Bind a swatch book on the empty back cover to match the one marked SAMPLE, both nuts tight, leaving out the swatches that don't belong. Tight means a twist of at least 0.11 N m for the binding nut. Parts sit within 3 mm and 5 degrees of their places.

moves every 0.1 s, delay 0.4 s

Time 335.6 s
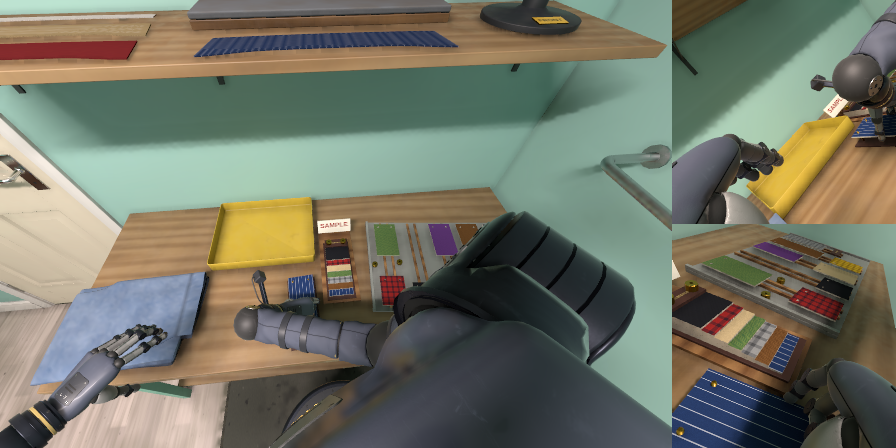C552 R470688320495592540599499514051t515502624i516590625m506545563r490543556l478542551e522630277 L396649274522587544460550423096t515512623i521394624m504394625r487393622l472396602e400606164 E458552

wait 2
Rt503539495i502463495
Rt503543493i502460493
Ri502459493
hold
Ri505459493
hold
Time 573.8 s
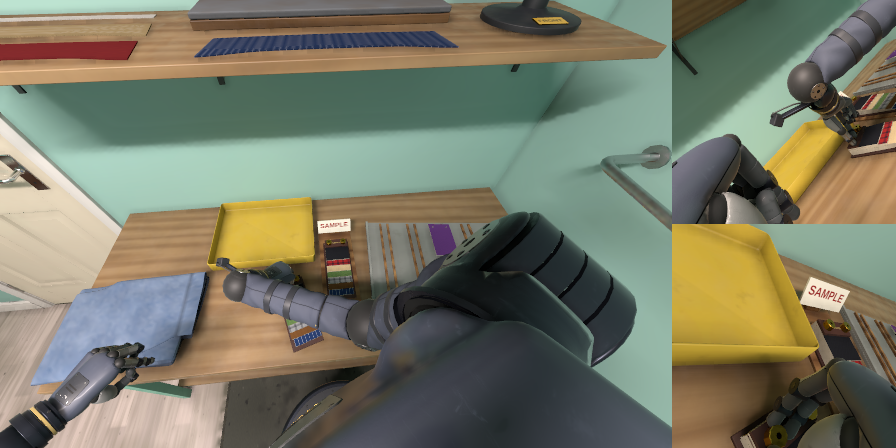C552 R452685335500600500560500580012t514533624i524560625m506559625r490542556l478542551e513627287 L396649274522587544460550423000t521456580i518452625m506456575r490460566l478462560e400606164 E458552

R500500499
Rt501505499i499498499m500497499
R499499500500499500500t500501500i500499500m500499500
R498499500500496500500t500499500i500501500m500501500
R498498500500487500500t500497500i500502500m500502500
R500498500500475500500t500496500i500503500m500503500
R501498500500461500500t500495500i500504500m500505500
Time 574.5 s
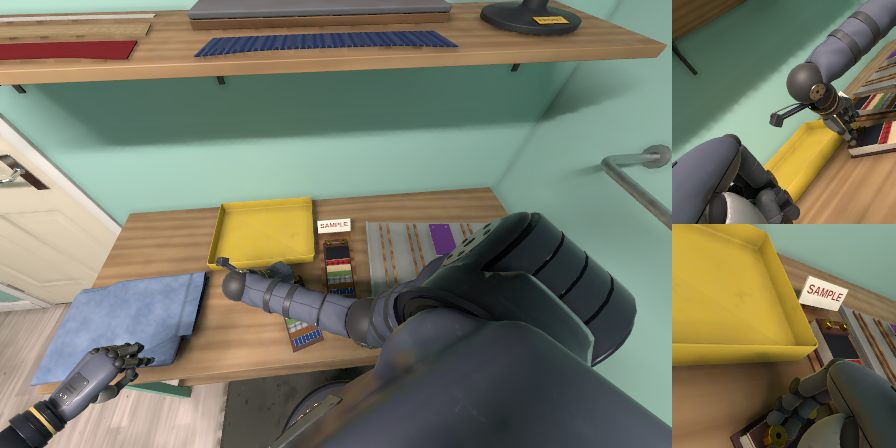C552 R452685335500600500561500580012t514533624i524561625m506559625r490543556l478542551e512627288 L396649274522587544460550423000t521456580i518452625m506456575r490460566l478462560e400606164 E458552

R502499500500450500500t500494500i500507500m500509500r500500503l500499501e553500523
R502498501500445500500t501495500r500499504l501498505
R501498501499444501500t501497500r501496505l500498504
R501498500499444501500m501501500r500498506l501499506e547478544
R501498500499444500500r500500504
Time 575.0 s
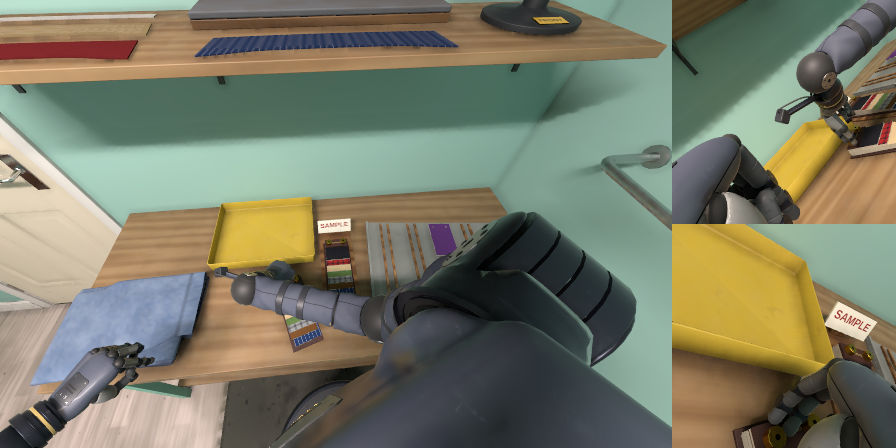C552 R452684335500600500529500596021t514528624i524564626m506563626r490543556l478542551e523628291 L396649274522587544460550423000t521456580i518452625m506456575r490460566l478462560e401606164 E458552

R501499501499444500500r500501503l501499504
R500499501499446501500r500500502l500500502
R500499502499455501500l500500501e503460548
R500499502499463501500
R500500502499466501500
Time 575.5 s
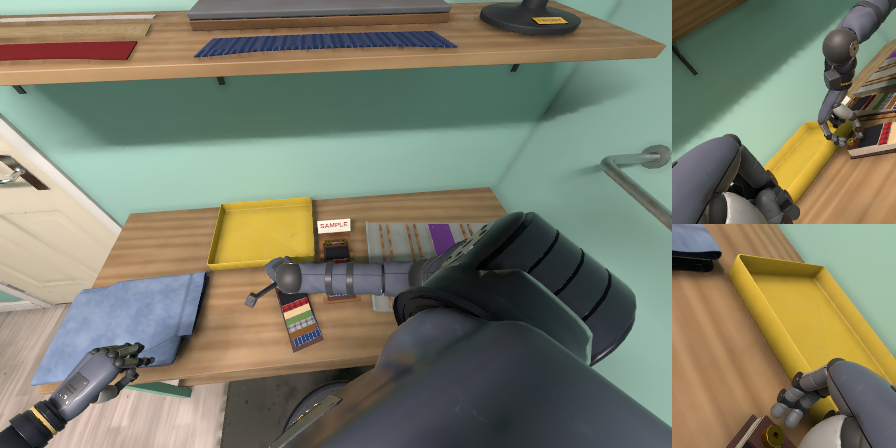C552 R452683335501600501433500575032t515523624i524570625m506570626r490540564l479540558e547620311 L396649274522587544460550423000t521456580i518452625m506456575r490460566l478462560e400606164 E458552

R500500503499468501500
R501500504499471500500
R500500504500472500500
R499500502500471500500
R499501501500466500500
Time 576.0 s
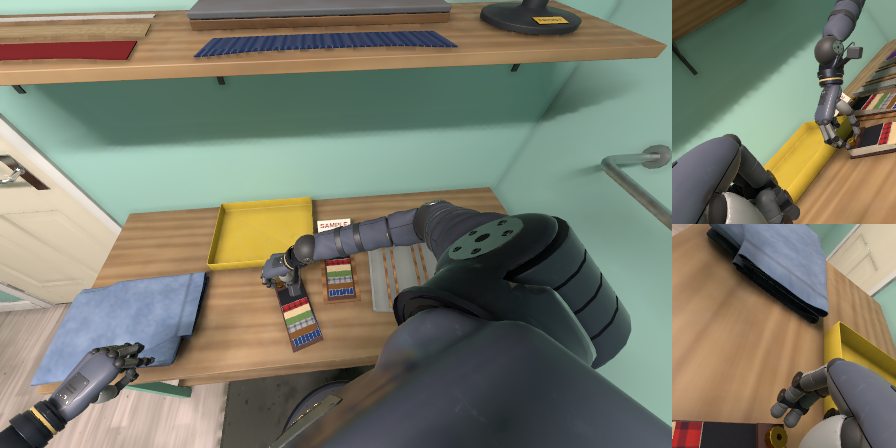C552 R452684334501600501400500503032t515523624i524570625m507570626r490540566l479539560e548601333 L396649274522587544460550423000t521456580i518452625m506456575r490460566l478462560e400606164 E458552

R499501500499461500500
R498500500499456500500t500505500i500495500m500494500
R498501500500450500500
R498501500500450500500i500494500m500494500
R499501500500459500500t500504500i500494500m500494500
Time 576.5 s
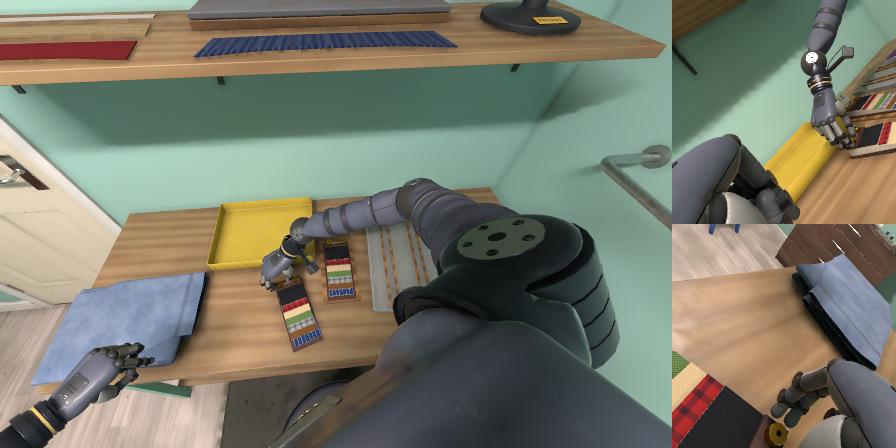C552 R452684336501600501414501450032t515523624i524570625m507570626r490540566l479539560e538595339 L396649274522587544460550423000t521456580i518452625m506456575r490460566l478462560e400606164 E458552

R500501501500472499500t500504500i500494500m500494500
R501501501501487499500t500504500i500494500m500494500
R501500501501500499500t500504500i500497500m500499499
R501500501501512500500t500501499m500497498e513498506
R501501502500522500500t501506498i499496498m499495497r500500499l500500499
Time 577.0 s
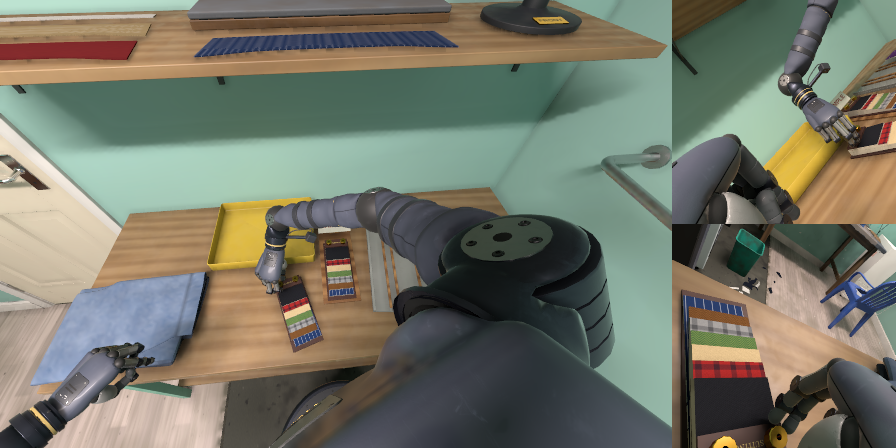C552 R452685336499600500478499402020t515528624i524563626m507563626r490540566l479539560e516597335 L396649274522587544460549423000t521456580i518452625m506456575r490460566l478462560e401606164 E458552

R501500501500533500500t501511497i498494498m499492497r500500497l500500497
R501500501500540500500t502512497i498493498m499492497l501500497
R501499500500543500500i499494498r500500497e544499506
R502499500500543501500r500500497l501501498
R502500500500541501500l501500498
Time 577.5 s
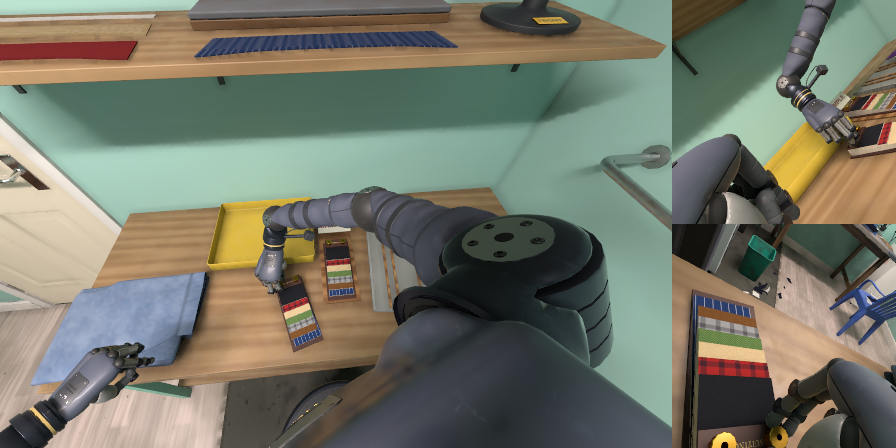C552 R451685336500600500474500404014t515531624i524559626m507560625r490540565l479539559e517597336 L396649274522587544460550423000t521456580i518452625m506456575r490460566l478462560e400606164 E458552

R501500500500538500500r500500497l500500498
R500500499500533500500l500500498
R500500498500529501500r500501497l500500498
R500499498500527501500
R500499497500528501500l500501498
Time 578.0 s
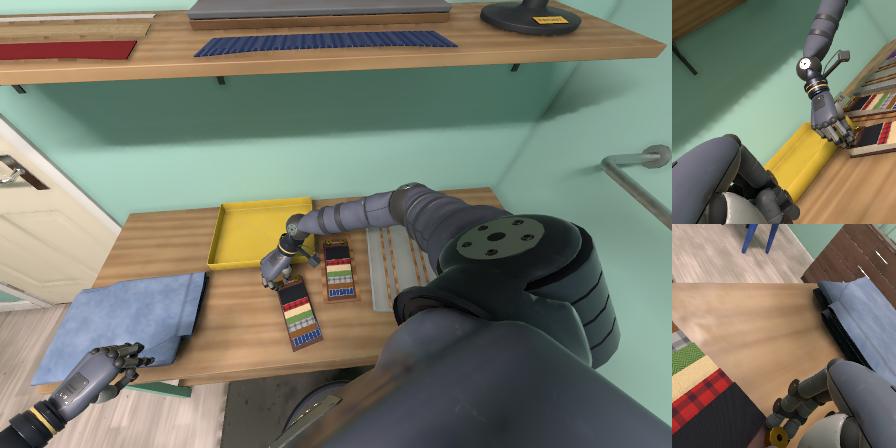C552 R452685336501600500415501447012t515532624i524559625m506559625r490540561l479540555e537597338 L396649274522587544460550423000t521456580i518452625m506456575r490460566l478462560e400606164 E458552

R500500497500530501500
R500499498500532501500r499501499
R499499498500536500500
R499500499501540500500t502512496r500501499l500501499
R499499500501543500500
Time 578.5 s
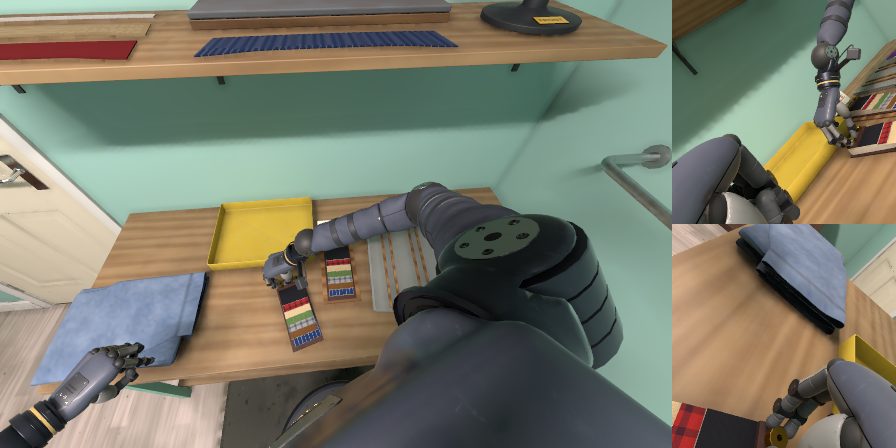C552 R452685335501600500400501498012t515532624i524558625m506559625r490541557l479540552e545597337 L396649274522587544460550423000t521456580i518452625m506456575r490460566l478462560e400606163 E458552

R499499500501544500500
R499499499501544500500
R499499499501543500500
R499499499501543500500e468518466
R499499500501543500500
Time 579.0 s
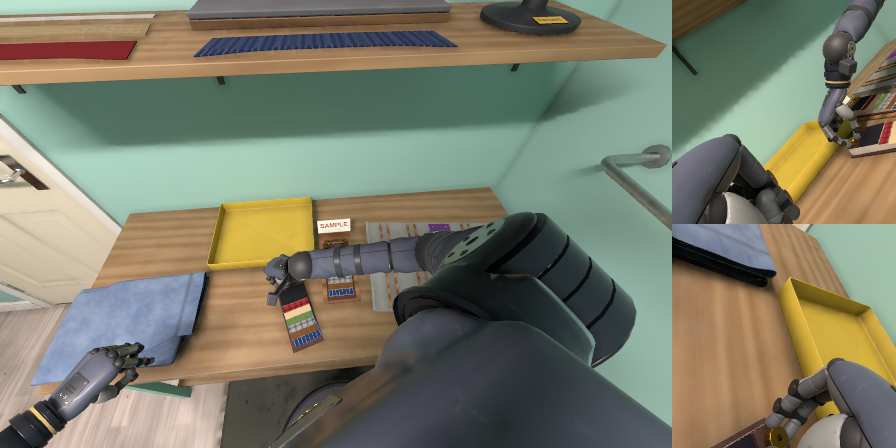C552 R452685335500600499421501561012t515532624i524558625m506559625r490542556l478542551e549615318 L396649274522587544460550423000t521456580i518452625m506456575r490460566l478462560e400606164 E458552

R499499500501543500500
R499499500500543500500
R498499500500543500500e454500481
R498499500500542499500
R499499500501535499500
